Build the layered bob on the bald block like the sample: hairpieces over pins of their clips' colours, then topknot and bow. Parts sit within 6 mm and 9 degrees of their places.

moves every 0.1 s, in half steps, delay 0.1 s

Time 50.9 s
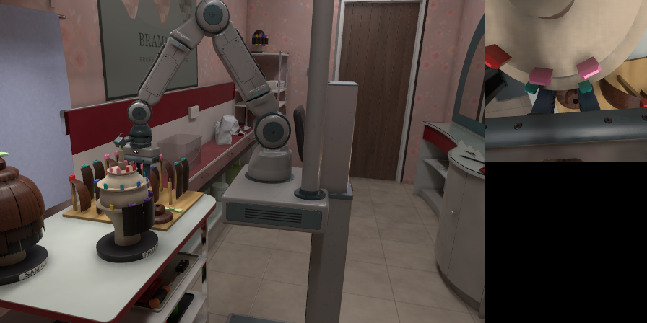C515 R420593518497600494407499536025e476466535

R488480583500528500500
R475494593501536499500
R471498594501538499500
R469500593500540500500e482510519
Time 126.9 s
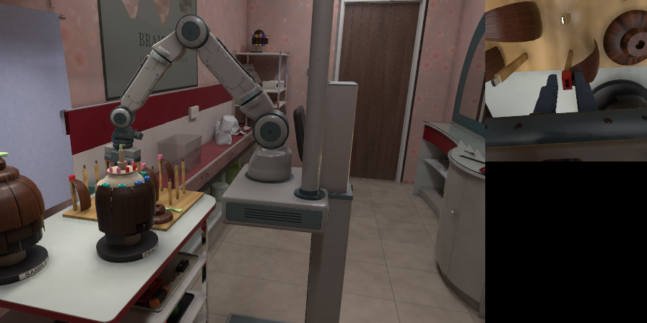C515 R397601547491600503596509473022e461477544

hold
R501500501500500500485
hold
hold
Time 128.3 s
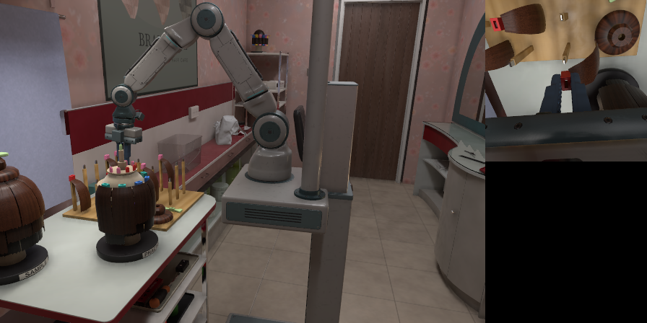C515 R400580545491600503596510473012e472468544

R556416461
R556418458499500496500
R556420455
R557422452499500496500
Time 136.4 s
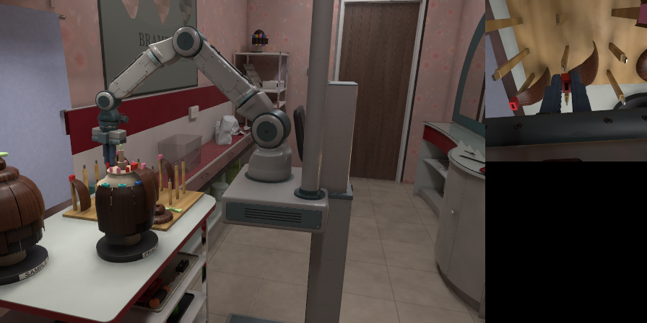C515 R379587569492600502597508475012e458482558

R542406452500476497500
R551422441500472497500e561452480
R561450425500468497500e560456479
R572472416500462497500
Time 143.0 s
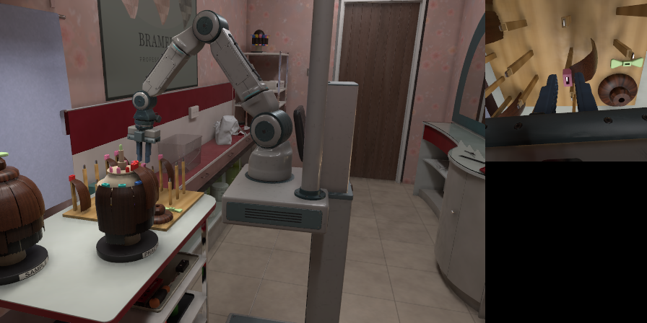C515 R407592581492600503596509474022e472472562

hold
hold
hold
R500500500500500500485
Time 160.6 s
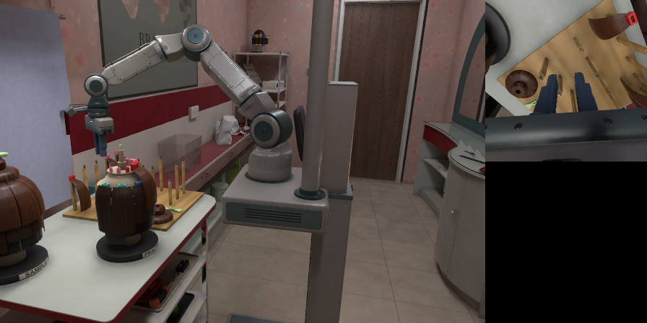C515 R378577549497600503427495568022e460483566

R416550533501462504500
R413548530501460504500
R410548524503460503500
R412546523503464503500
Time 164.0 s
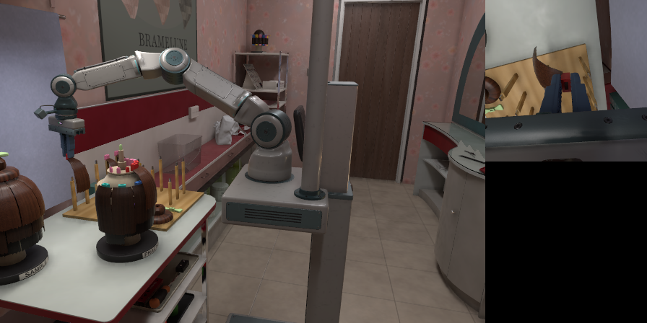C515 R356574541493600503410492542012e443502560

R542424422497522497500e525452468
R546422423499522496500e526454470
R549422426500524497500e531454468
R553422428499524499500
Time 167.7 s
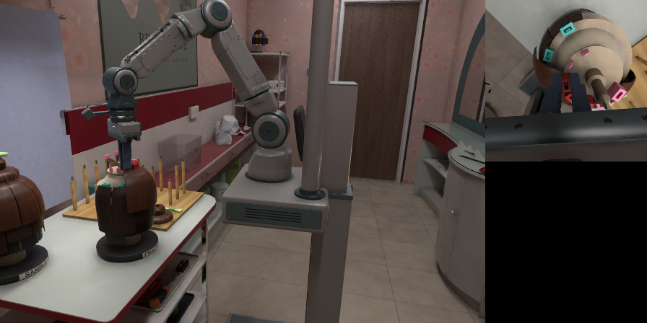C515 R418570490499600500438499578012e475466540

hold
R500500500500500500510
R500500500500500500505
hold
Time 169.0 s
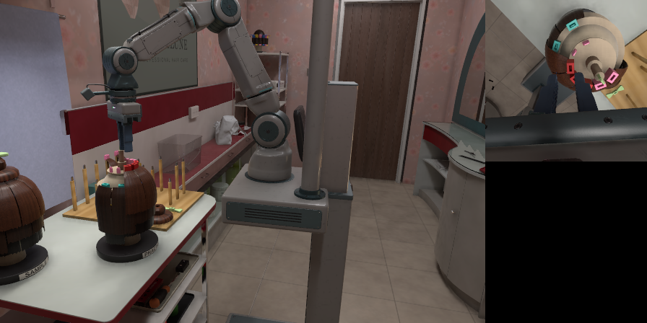C515 R420554489499600499437500578022e482462540

R592488507504484499500
R601516523503482497500
R593530549503482497500
R577532570504482499500
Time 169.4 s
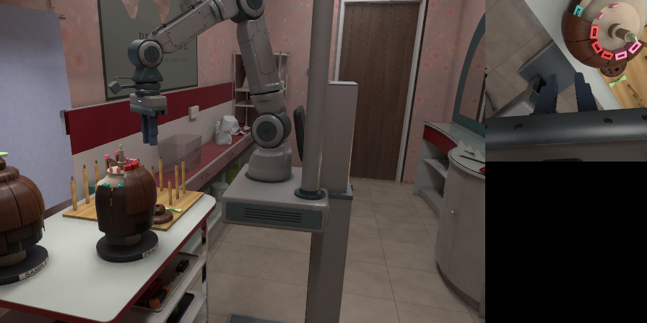C515 R440554493500600501428499569022e505455536

R547532590504480499500
R517532602503480497500
R483532607503480497500
R460532604503480500500
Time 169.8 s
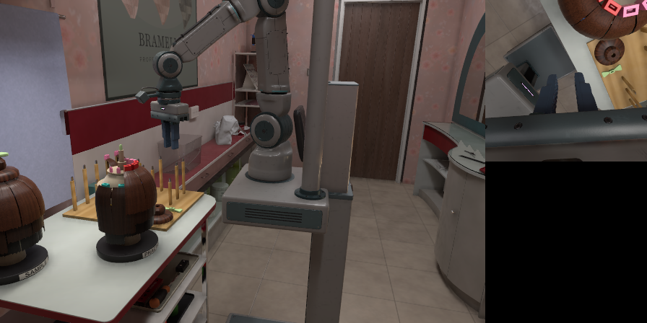C515 R446560512500600504419498559022e516454533

R444530595503482500500
R432526589503482500500
R424524586504482502500e425518563
R421524583504482502500
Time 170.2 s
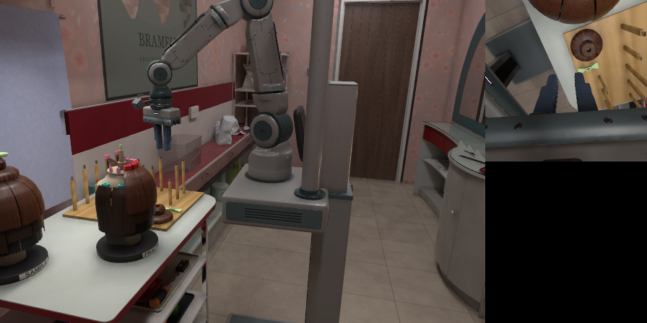C515 R435565529500600505413497549022e507455540

R421522583504482502500
R420522581504482502500
R420524581504482502500
R420524581504484502500
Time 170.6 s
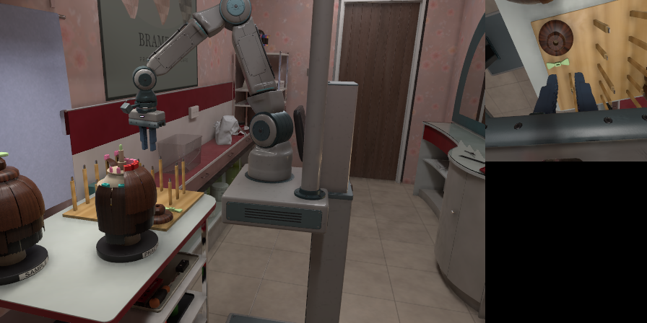C515 R420570546499600508407496537022e493460553

R421522583504486502500
R421522583503490503500
R421524580503492503500
R421524580
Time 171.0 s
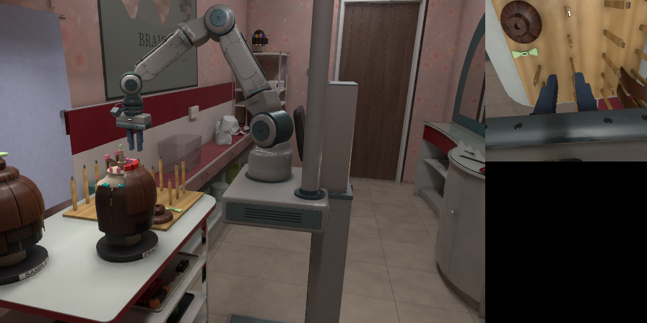C515 R404575564498600510404495529022e480468564

R420522581504498502500
R421522583
R421524583504500502500
R423524581
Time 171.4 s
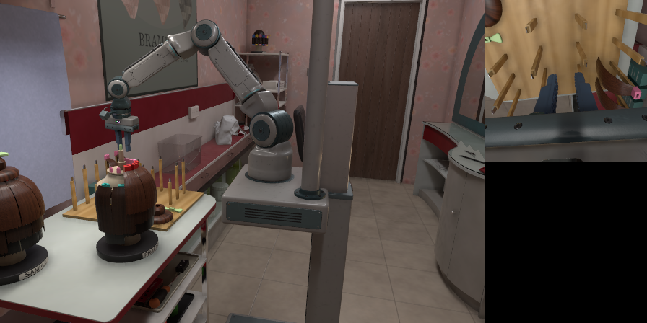C515 R387581583497599512404494527022e466482575

R421524580504500502500
R421524580
R420524581504500502500
R426522581
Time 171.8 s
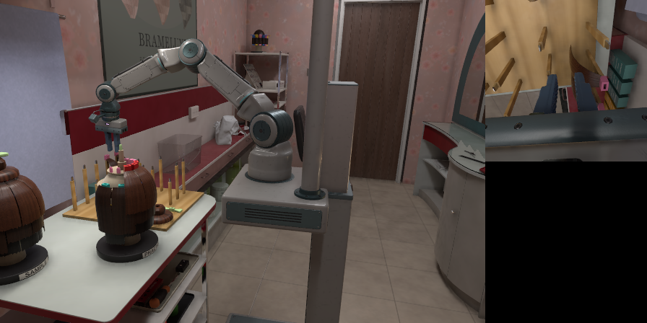C515 R373585598497599513404494527022e458493579

R439518563503500503500
R456512544
R477506522503500503500
R491502508
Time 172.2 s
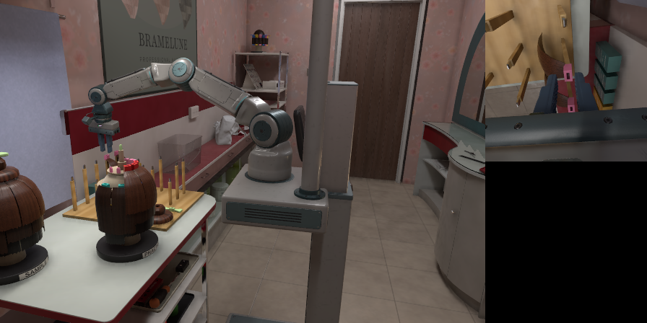C515 R362588610496599515404492527022e448510582

hold
hold
R501516499
R501532499
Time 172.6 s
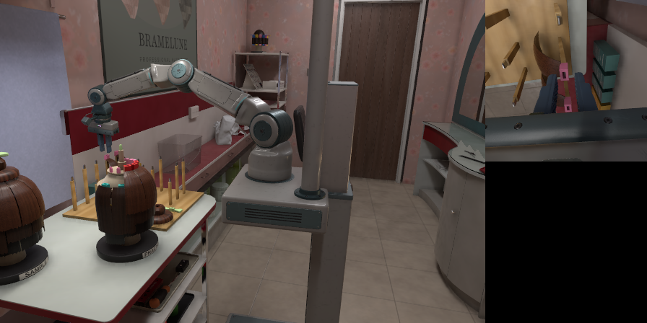C515 R362589610496599516404492527022e448511582

R501534499
R499522499
hold
R500502500
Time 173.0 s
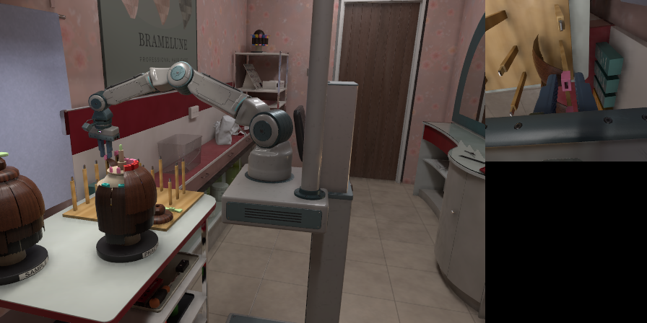C515 R362594610496599516404492526022e447513582

hold
R500500500500500500485
R500500500
hold
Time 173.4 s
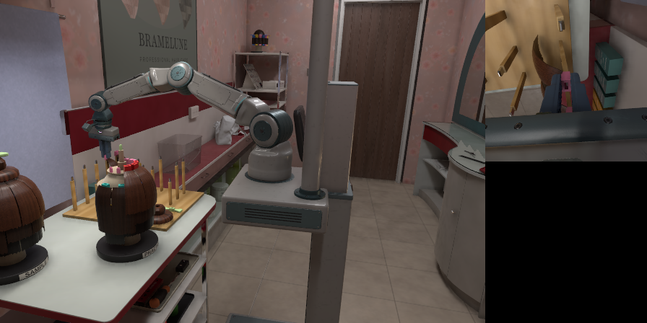C515 R362594610496599516404492526012e447513582

R500500500
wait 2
R501480499e507494507
R503456500e513482505
R506422500
R507400499
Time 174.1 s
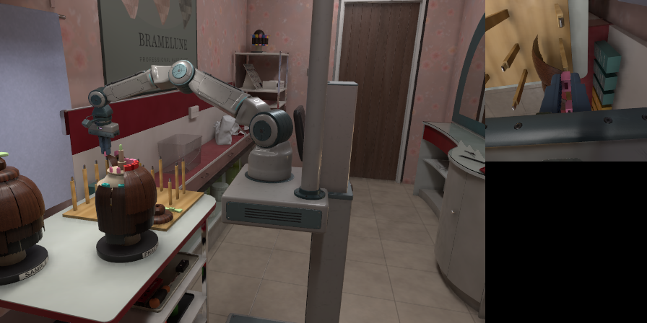C515 R362589610496599516404491526012e448512583

R504386499
R502386496
R499400473499506499500
R499416443499514499500
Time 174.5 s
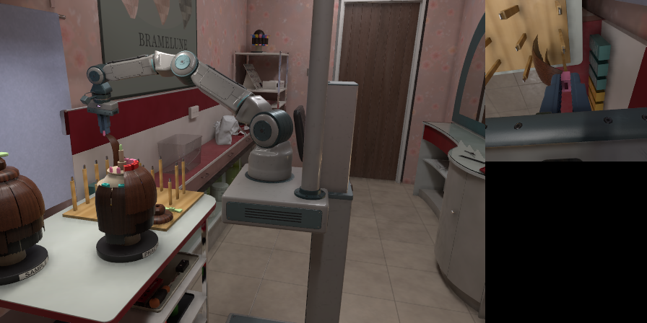C515 R363564608496599515404492528012e451503579

R498442414500520497500
R499460397500524497500
R500472390500526497500
R503472390499528499500
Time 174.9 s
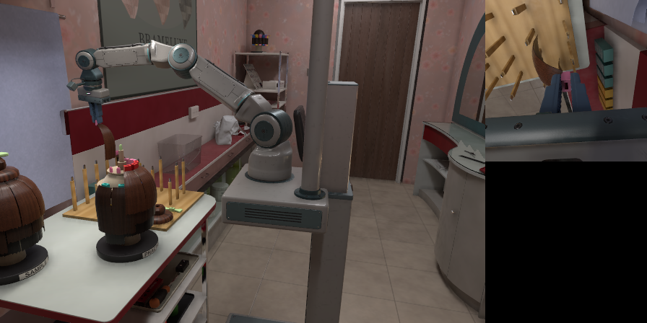C515 R362555591499599516409493541012e450498571

R507470388499528499500
R510470389499528499500
R512470390499526499500
R516470389497526497500e500486456
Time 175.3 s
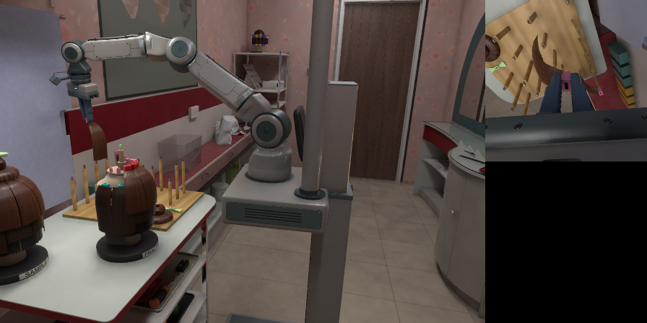C515 R363549569503599515419494558012e449493560

R521468392497528497500
R526468393499528499500
R533466395499528499500
R538464395499528499500
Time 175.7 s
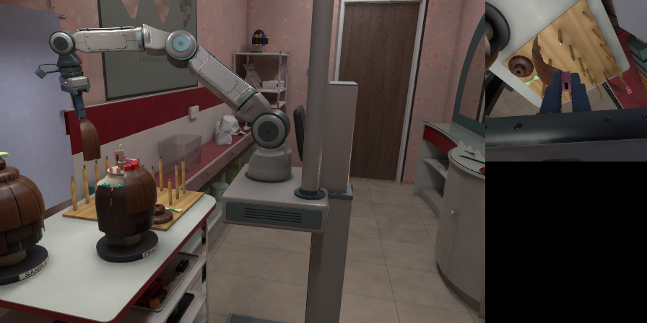C515 R368542543507599512433495574012e451487548

R542464399499528499500
R547464401499528499500
R554464402497528497500
R558466404497528497500
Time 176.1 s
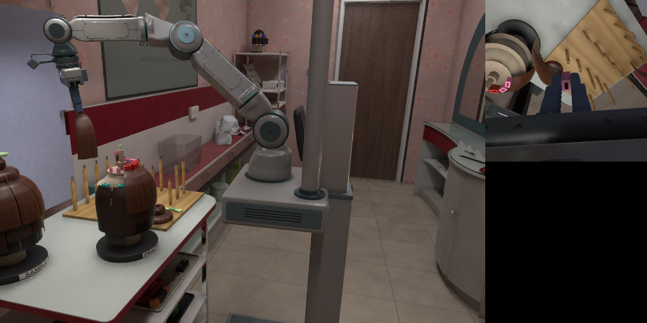C515 R377534523510599510449497586012e456481540

R562470408499528499500
R566476410499528499500
R572486410497530500500
R573500411497528500500
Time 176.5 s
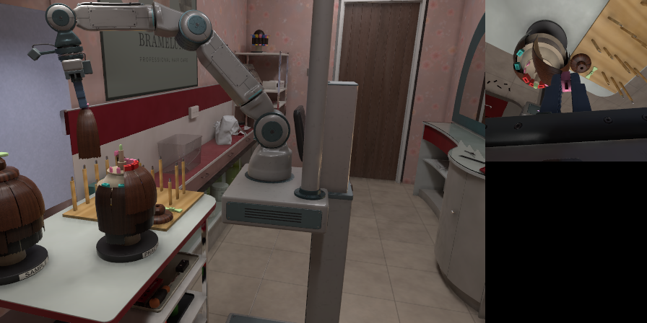C515 R388530506512599507465498594012e461476535

R572524419497526500500
R567548428499524499500e530480491
R558572439499520499500
R552584448497518500500
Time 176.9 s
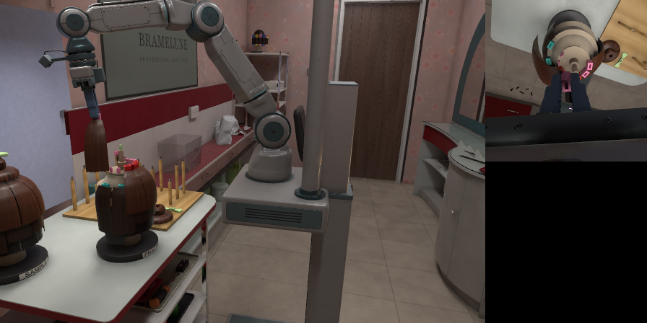C515 R402536490513599504483499599012e470470531

R547592453497516500500
R544592462497514500500
R530584488499510499500
R518568519500506500500
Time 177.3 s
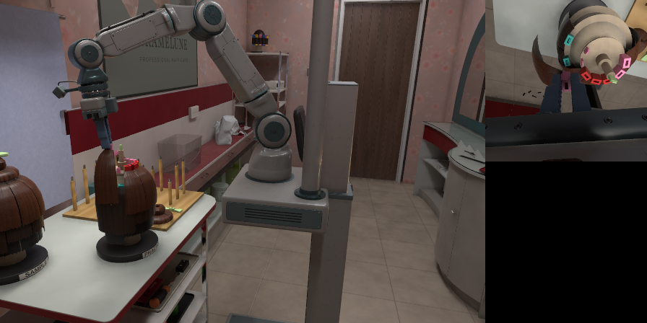C515 R411557481514599501494500600012e471469529

R507544537
R502524540499502501500
R499508525
hold
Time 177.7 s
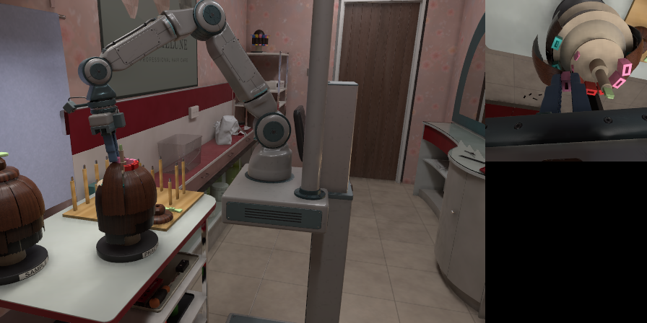C515 R412563487513599500496500600012e471469531

hold
hold
R498502504500498500500
R500506508
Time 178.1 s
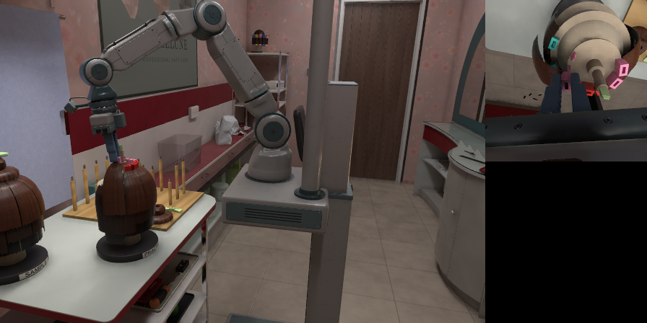C515 R412563488513599500496500600012e472468531

R501510507
R501512504
R501512501
R500514500
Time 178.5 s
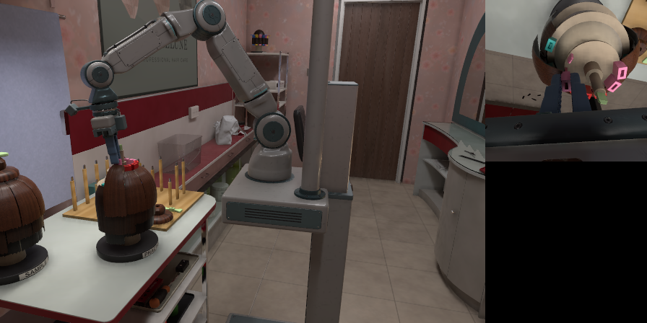C515 R412565489513599500495500600012e471469532

R500514500
R500516500
R500516500
R500514500
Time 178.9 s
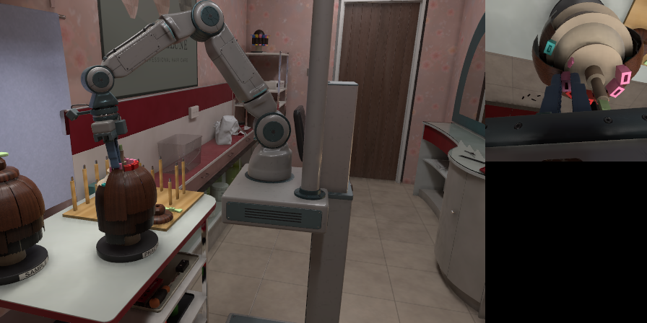C515 R412569489513599500495500600012e470470531

R500510500
hold
hold
R500502500500500500510
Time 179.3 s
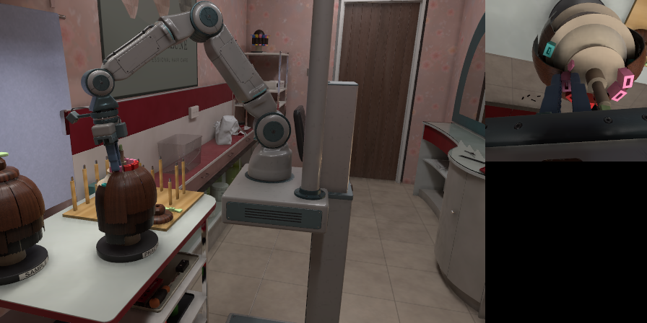C515 R412570489513599500495500600012e469470531

R500502500500500500505
R500500500
hold
hold
hold
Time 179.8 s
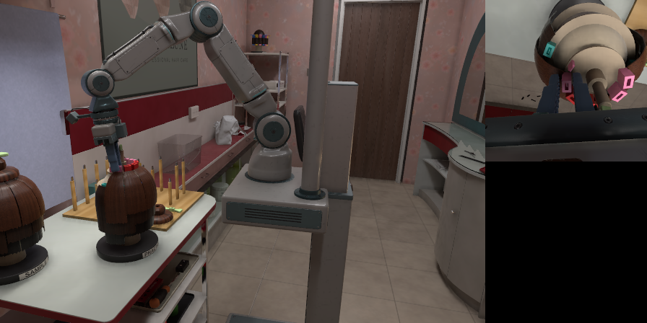C515 R412570489513599500495500600017e469470531

hold
R500478497
R502454493500500500505
R502424490
R500408494500498500500
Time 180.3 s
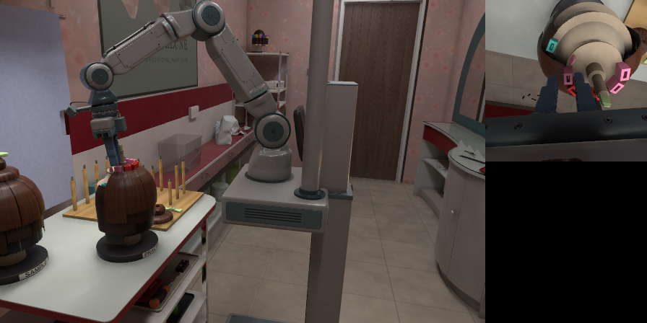C515 R412562488513599500495500600022e472468531

R501412521500490497500
R504430554502480496500
R505462586502470496500
R507490603502464496500
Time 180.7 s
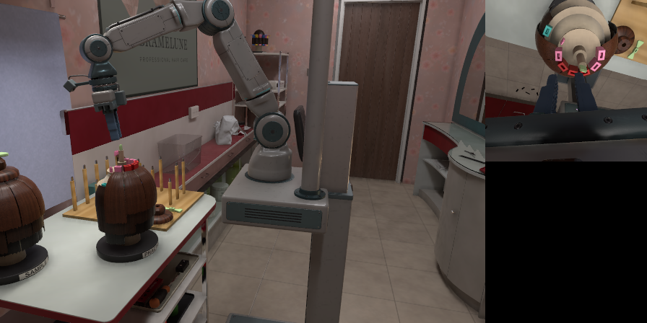C515 R413548497514599502483500598022e479464535

R505512611504462496500
R504522609504460496500
R500530608504460496500
R497534607503460497500
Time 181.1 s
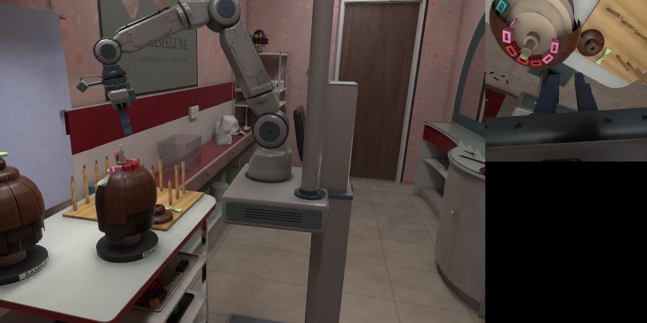C515 R415551516516598508459499591022e482462539

R494536607503460497500
R493534606504460499500e498504535
R487534603504462499500
R483534601504462499500
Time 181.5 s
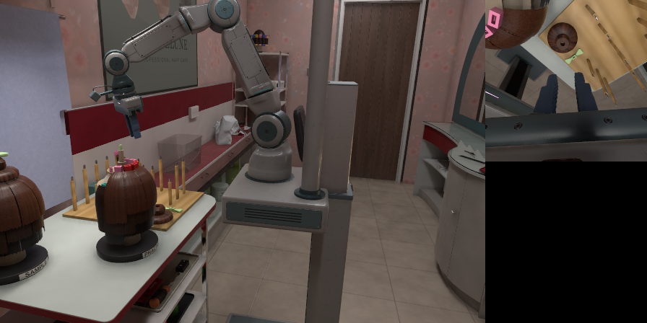C515 R414558538514598515436498577022e483462546

R479534600504460499500
R475532598506460500500
R470530597506460500500
R466530595506462500500
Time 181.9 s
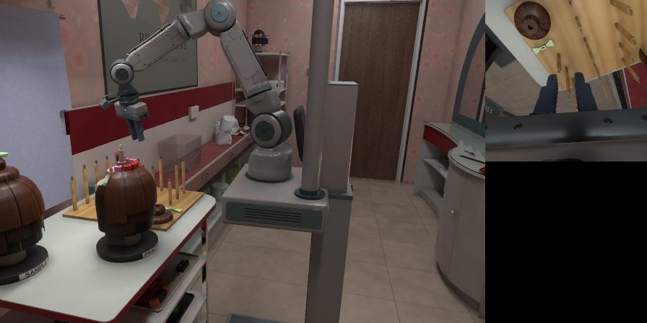C515 R409565561509597522415496553022e480465555

R459530596506464500500
R453530596506466500500
R449530598506474500500
R446530595504482502500
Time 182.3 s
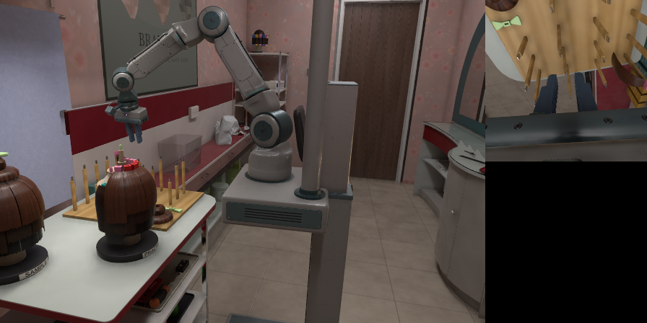C515 R400571581504596527405496532022e474471563

R441532592504490502500
R438532589504496502500
R434530587507500502500
R431530584
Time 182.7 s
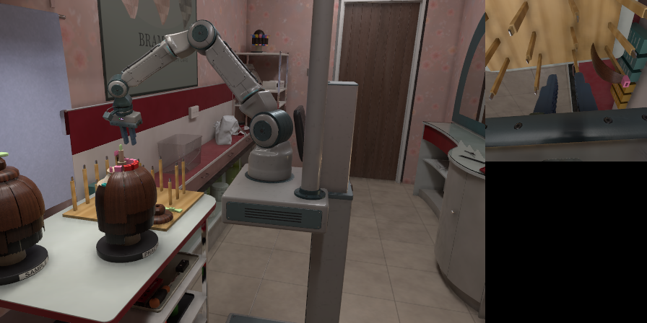C515 R390577597503596529404495527022e467479570

R430530583504500502500
R427530583504500502500
R427530583506500503500
R430528577506500503500
